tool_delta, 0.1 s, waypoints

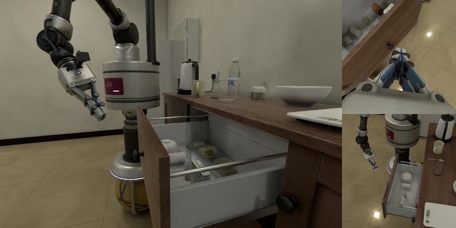R -216 91 453, 56 79 -24, -66 25 -71, 0. Camera 321, 0 21 98, 100 1 0

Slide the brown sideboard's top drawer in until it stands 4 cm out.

R500496530512507476500
